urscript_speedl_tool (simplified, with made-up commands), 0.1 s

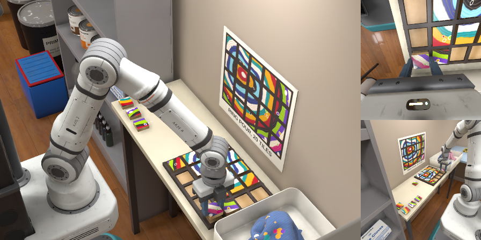R 90 1213 943, 2 100 -4, 88 0 48, 43. Camera 2057, 0 68 74, 100 0 0

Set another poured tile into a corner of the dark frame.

speedl(in_tool([-0.001, 0.000, 0.045, 0.06, -0.02, -0.01]), a=5)
rq_move(174)
